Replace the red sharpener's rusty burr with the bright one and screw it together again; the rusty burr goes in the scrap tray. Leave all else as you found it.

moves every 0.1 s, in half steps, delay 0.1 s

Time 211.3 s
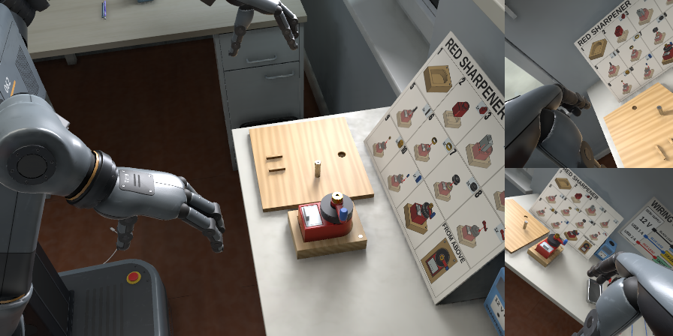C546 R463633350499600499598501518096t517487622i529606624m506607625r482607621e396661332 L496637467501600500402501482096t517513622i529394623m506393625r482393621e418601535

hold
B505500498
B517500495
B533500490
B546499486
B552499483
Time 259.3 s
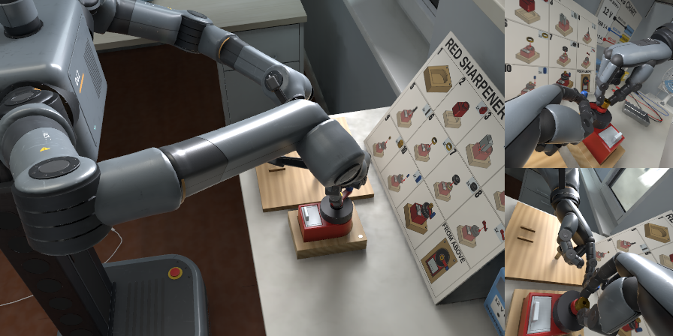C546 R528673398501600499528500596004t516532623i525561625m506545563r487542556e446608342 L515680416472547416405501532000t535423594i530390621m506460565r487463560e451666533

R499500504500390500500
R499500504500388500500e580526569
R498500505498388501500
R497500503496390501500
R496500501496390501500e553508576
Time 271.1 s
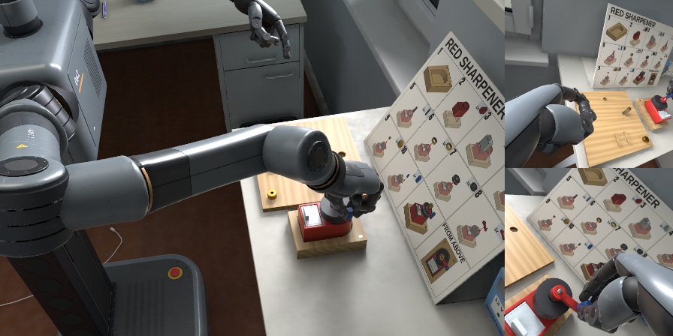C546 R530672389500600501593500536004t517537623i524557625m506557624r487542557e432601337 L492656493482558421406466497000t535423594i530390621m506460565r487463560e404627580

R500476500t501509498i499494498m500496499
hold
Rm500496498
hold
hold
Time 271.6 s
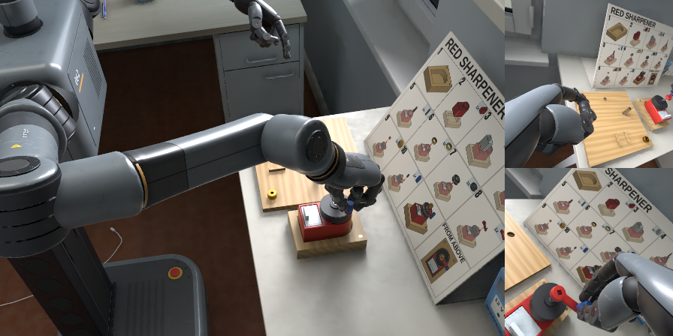C546 R530668389500600501594500535005t517536624i524557625m506558624r486543556e431601337 L492656493482558421406466497000t535423594i530390621m506460565r487463560e404627580

hold
hold
R484486527497508499500
R467476557492516496500
R448482587490524495500t502511496e516484515
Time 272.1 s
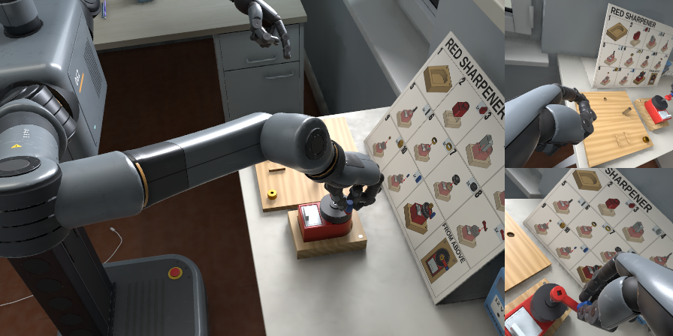C546 R528667392500600499595500532005t517536624i524557625m506558624r486543556e431600337 L493656493482558421406466497000t535423594i530390621m506460565r487463560e404627580

R435498609488530496500t502512496i499493498m500495498e539474531
R435514613487530494500t502513495i499492497e561470546
R442534604489528493500t502514496m500494498
R462564567494518496500
R482588532497508499500
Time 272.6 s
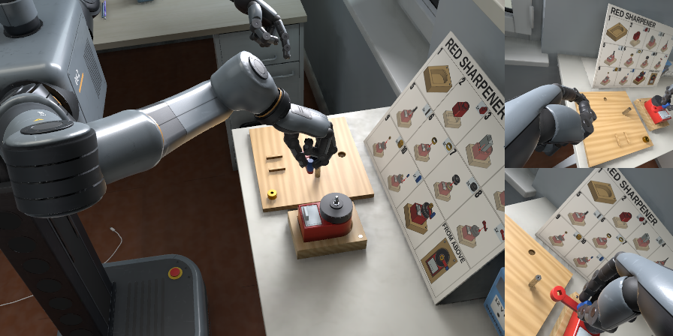C546 R514670420504599488600497507004t517536624i524557625m506558624r486543556e447595348 L492656493482558421406466497000t535423594i530390621m506460565r487463560e404627580

R493594509t502514495m500494497e546524526
R497582499
R499556498
R498534501t501511497i499493498m500495498
R498514501t501510497i500494498m500496498
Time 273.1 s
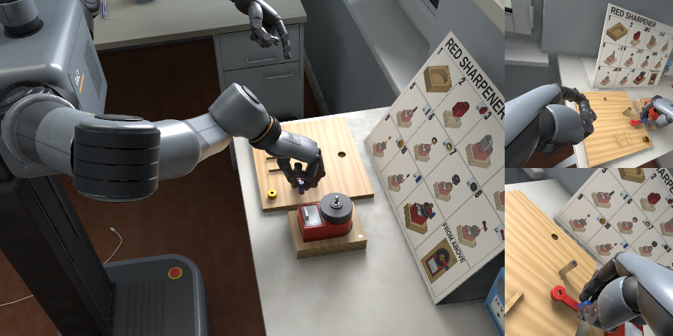C546 R513690422504599487600497505004t517536624i524557625m506557624r486543556e456601353 L493656493482558421406466497000t535423594i530390621m506460565r487463560e404627580

R499504498
R501500497500502500500
hold
hold
Rt501508498i500496499m500497499
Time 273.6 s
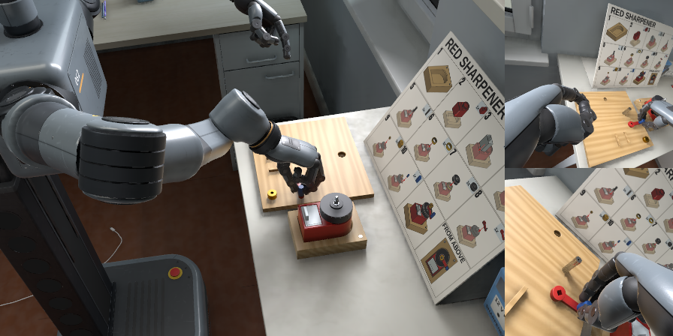C546 R512692421504599487600497504005t517536624i524557625m506558624r486543556e456601353 L492656493482558421406466497000t535423594i530390621m506460565r487463560e404627580

R500498500500498500500t500503499i500498499m500499499
Rt500499500i500501500m500501500
R500500500t500499500i500501500m500501500
Rt500498500i500502500m500502500
R500496500t500498500i500502500m500502500
R500470500500502500500t500495500i501507500m500506500r500499502
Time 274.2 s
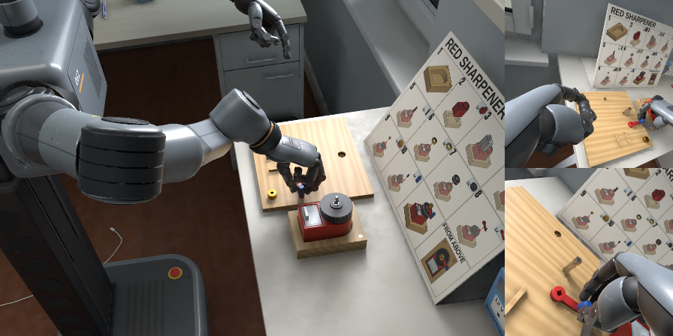C546 R513692421504599487600497505010t516533624i525559625m506560624r486543556e456601352 L492656493482558421406466497000t535423594i530390621m506460565r487463560e404627580

R503440497502510499500t500490500i501511500m500511500r500499505
R511422483508538499500t500486499i501514499m500515500r500498507e477468496
R522414467516570498500t500484499i501516499m500517500r500498506e481464505
R530418455516592498500t500483500i502516500m500517500r500499505e493466515
R535432449513604500500t500484500i501516500m500515500e510472528
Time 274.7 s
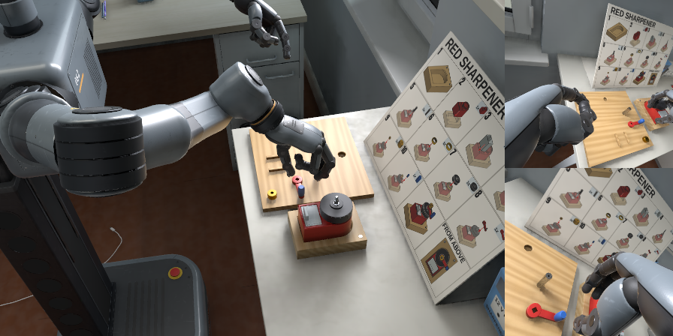C546 R515674417502600495595497468046t516517623i526578624m506579625r487540564e451594352 L492656493482558421406466497000t535423594i530390621m506460565r487463560e404627580

R538456446509608501500i501510500m500508500r500500502e526478544
R539480443504610501500e538486552
R539494443500608500500r500500501e544496556
R537504448498598501500e542506553
R523526464498566501500
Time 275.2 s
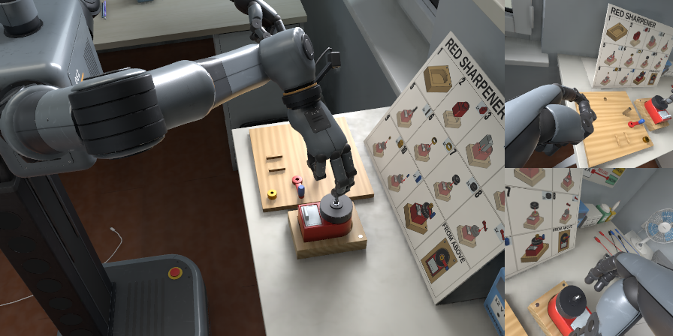C546 R525666402500600502525502403070t516503624i528590625m506590625r487540566e459591364 L492656493482558421406466497000t535423594i530390621m506460565r487463560e404627580

R510542481498532501500
R502532493
hold
hold
hold
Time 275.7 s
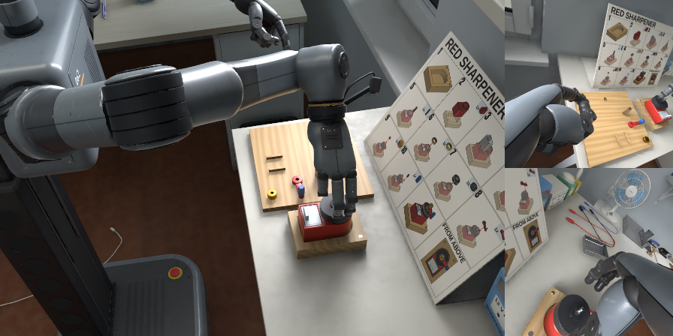C546 R527672399500600501503501400071t516503624i528590625m506590625r487540567e463594367 L492656493482558421406466497000t535423594i530390621m506460565r487463560e404627580

R500520500
R500540500
R500544500
R500534500
R500520500
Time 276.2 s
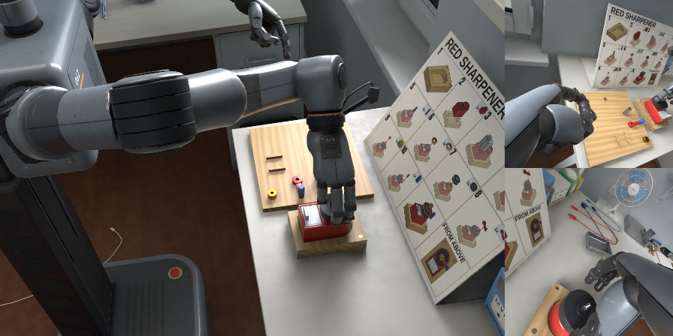C546 R527678399500600501503501400071t516503624i528590625m506590625r487540567e464597367 L492656493482558421406466497000t535423594i530390621m506460565r487463560e404627580

hold
hold
Rt501503500i500496500m500497500
Rt501505500i499494500m500495500
Rt500505500m500495500
Rt500505500i499495500m500495500
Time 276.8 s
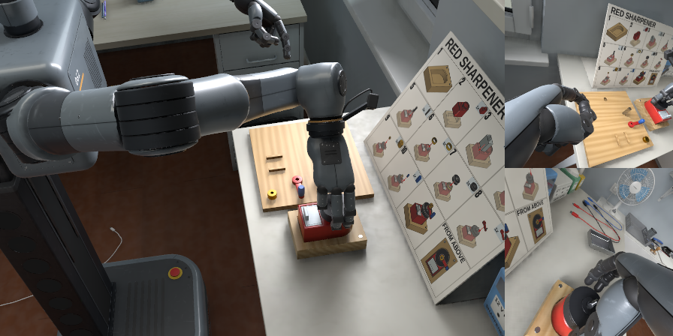C546 R527681399500600501503501400063t517506624i527586625m506586625r487540567e465598367 L492656493482558421406466497000t535423594i530390621m506460565r487463560e404627580

Rt500505500i499495500m500495500
Rt500501500i499495500m500495500
Rt500499500i500495500m500495500
Rt500505500i500498500m500498500
Rt501518499i500494500m500494499r500500498
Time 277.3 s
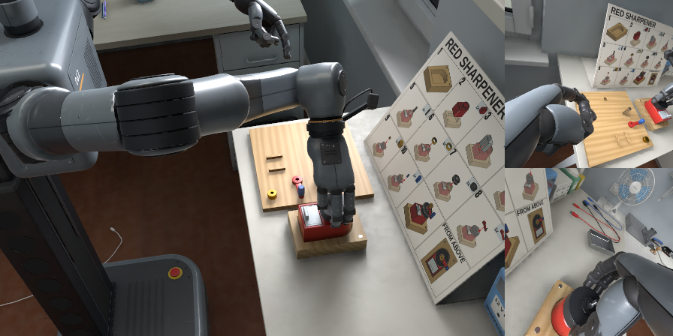C546 R527681399500600501503501400055t517508624i527580625m506580625r487540567e465598367 L492656493482558421406466497000t535423594i530390621m506460565r487463560e404627580

Rt502529496i499489499m500490498r500500497
R500500500500494500500t502531495i499487498m500487497r500500497
R499500498500460500500t502531494i499484497m500485496r500500497e484492480
R499500498500422500500r500500497
R500500500499400498500r500500497
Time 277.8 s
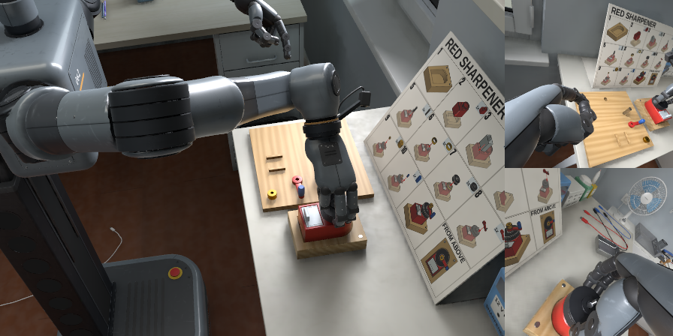C546 R527681399500600501532501405052t518511624i526579625m506579625r487540562e461596362 L492656493482558421406466497000t535423594i530390621m506460565r487463560e404627580

R500500500499392498500r500500497e439500424
R498500501502388499500
R497500503502386499500i499485498r500501497
R496500501501388497500
R498498501501392497500
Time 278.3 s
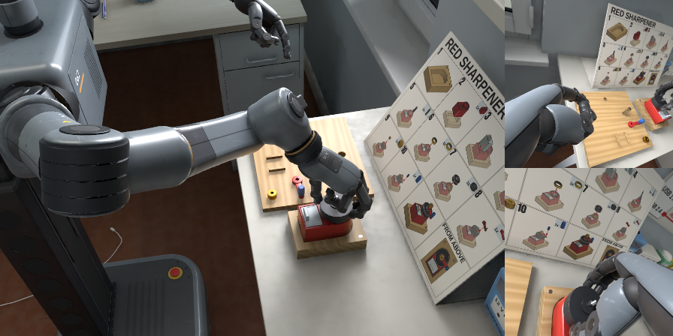C546 R527681399500600501598501478052t517512624i527579625m506580625r487541558e444600343 L492656493482558421406466497000t535423594i530390621m506460565r487463560e404627580

R497498499501404497500r500501499
R497500499501416497500
R499500498502424499500
R501500497502432499500
R502500499501438497500
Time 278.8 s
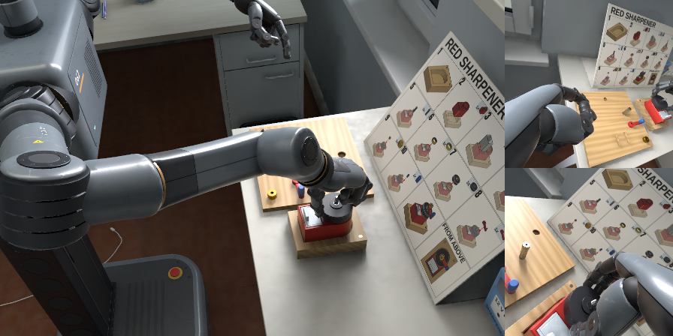C546 R527681399499600501585500553052t517512624i527580625m506580625r487542557e437601339 L492656493482558421406466497000t535423594i530390621m506460565r487463560e404627580

R502498499499438498500e513512502
R502500499499436498500e523532500
R500500500502428499500e531538504
R500500500502422499500
R500500500502412499500
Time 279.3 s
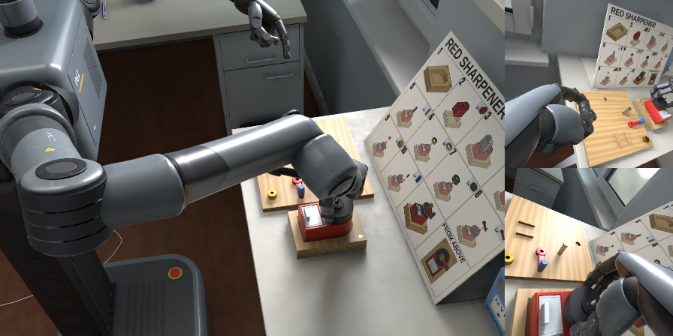C546 R527680399501600501536499593052t517512624i527580625m506580625r487542557e444607341 L492656493482558421406466497000t535423594i530390621m506460565r487463560e404627580

R500500500500400500500
R500500500500390500500
R500500500500388500500
R500500500500390500500e571526572
R500500500498388501500
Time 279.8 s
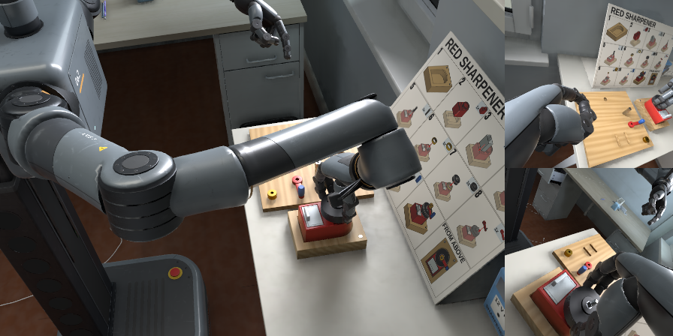C546 R526680399501600502441499581052t517512624i527580625m506580625r487542557e463616355 L493656493482558421406466497000t535423594i530390621m506460565r487463560e404627580

R500500500498392501500e554510578
R500500500498398501500
R499500498496426501500
R499500498496466501500
hold
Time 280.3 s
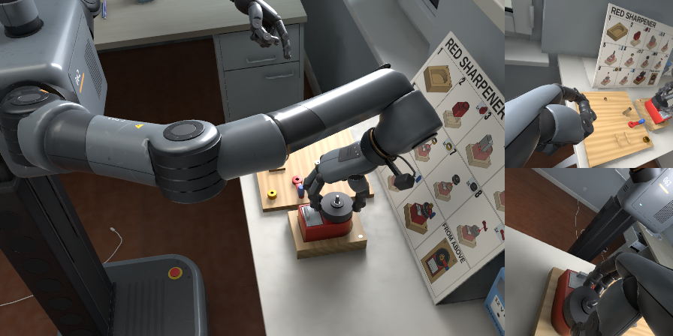C546 R527680399501600501402500520052t517512624i527580625m506580625r487542557e471618368 L492656493482558421406466497000t535423594i530390621m506460565r487463560e404627580

hold
hold
Rt502520497i499490499m500490498r500501500
R500500500500498500500t500505500i500498500m500497500r500501500
Rt500499500i500501500m500501500r500499500
R500500500501506502500t500499500i500501500m500501500r500499500
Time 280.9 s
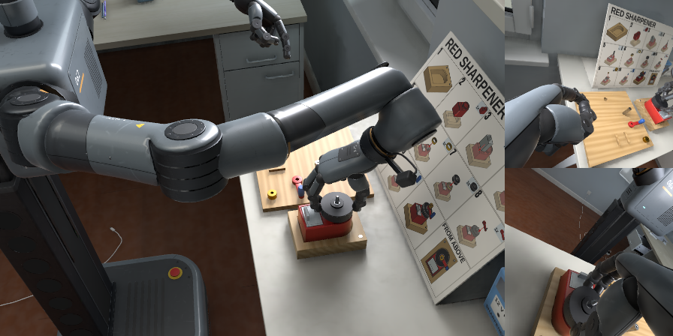C546 R526680399501600501402500519054t516511624i527581625m506581625r486543557e472618368 L492656493482558421406466497000t535423594i530390621m506460565r487463560e404627580

R500496500501542502500t500499500i500502500m500502500e490490484
R499492498500580500500t500498500i500502500m500502500
R497490499500600500500t500494500i501506500m500506500r500499502
R497490499500608500500t500495500i501506500r500499505e449478429
R499492498503610501500t500498500i500503500m500503500r500500507e437472427
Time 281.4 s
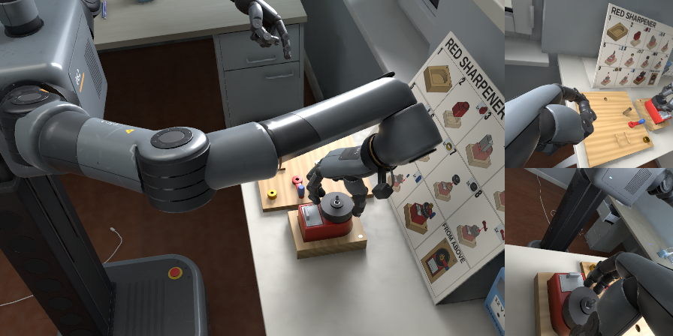C546 R526679399501600500429500571064t516506624i527586625m506586625r487541558e464614357 L493656493482558421406466497000t535423594i530390621m506460565r487463560e404627580

R500496500502610499500r500499506e427470428
R499498503502610499500r500500505
R499498503502610499500
R500498500502598499500
R500498500502588499500r500500501e443472472
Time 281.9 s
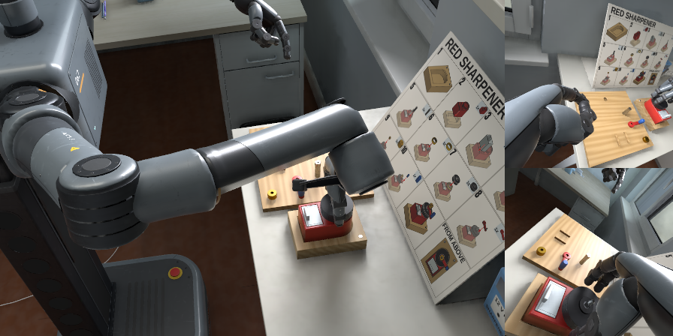C546 R527678398500600500524500597066t516505624i527588625m506588625r487541566e445608341 L492656493481558421406466497000t535423594i530390621m506460565r487463560e404627580

R500498500502580499500
R499498503501572497500
R499500503501568497500
R499500504502566499500
R499500504500568500500
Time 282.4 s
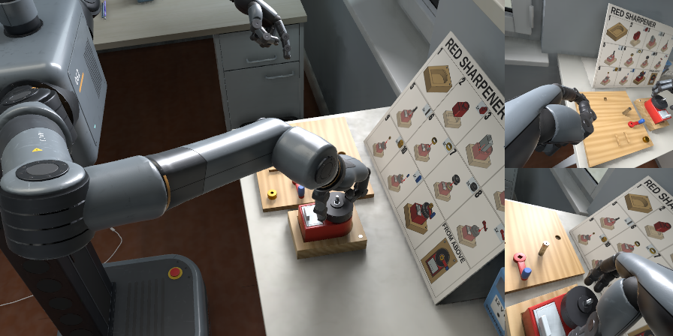C546 R527678398500600500581500558066t516505624i527588625m506588625r487541567e436604337 L492656493482558421406466497000t535423594i530390621m506460565r487463560e404627580

R499500503500570500500e501496502
R501498502501574497500
R501498502500588500500
R500502500500604500500
R503502501500608500500e566486546
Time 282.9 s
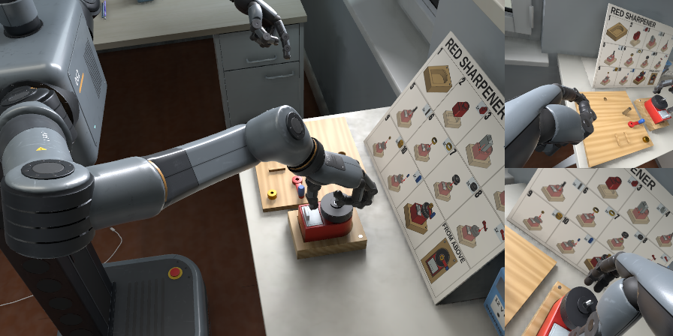C546 R527678398500600501599500487066t516505624i527588625m506588625r487541567e442604341 L492656493482558421406466497000t535423594i530390621m506460565r487463560e404627580

R502502499498610501500
R502502499498610501500
R500506500499610503500e572494576
R500510500499606503500
R498510501499594503500
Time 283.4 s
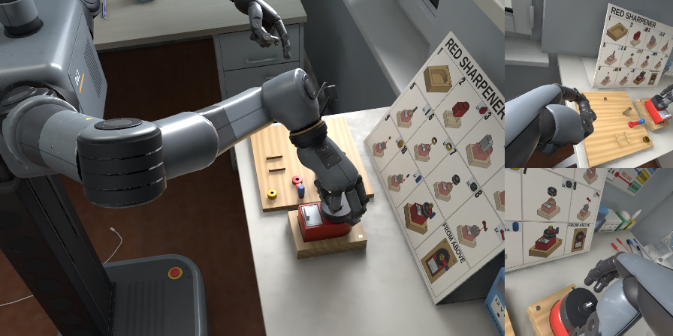C546 R527679398501600502541501409066t516505624i527588625m506588625r487541567e461602358 L492656493482558421406466497000t535423594i530390621m506460565r487463560e404627580

R496506501499558503500
hold
hold
hold
Rt501502500i500498500m500497500
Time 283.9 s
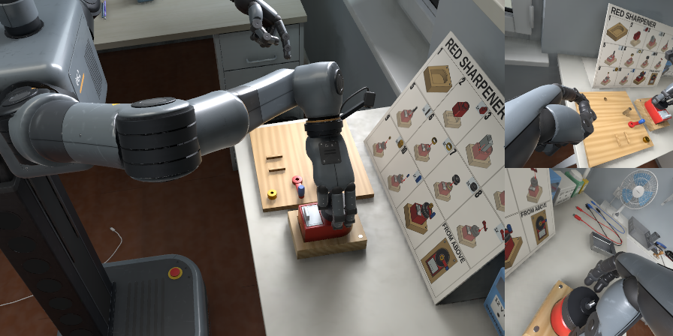C546 R527680398501600501507501400066t516505624i527588625m506588625r487541567e465603363 L492656493482558421406466497000t535423594i530390621m506460565r487463560e404627580

Rt501504500i500496500m500495500
Rm500495500
R500500500t500504500i500496500m500495500
Rt500499500i500496500m500495500
Ri500496500m500494500
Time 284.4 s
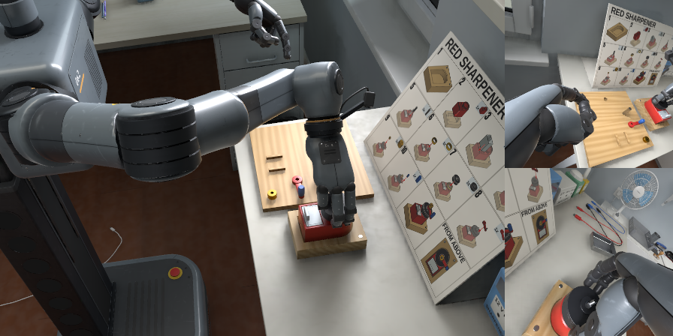C546 R527680398500600501507501400057t517508624i527583625m506581625r487541567e465603363 L492656493482558421406466497000t535423594i530390621m506460565r487463560e404627580

Ri500495500m500499500
Ri500495500
Ri500500499m500499500
Rt500507500i500498500m500495499r500500499
Rt501513499i500494499m500493498r500500497
Rt501517499i499492499m500491498
R500500500500494500500r500500497e497492499
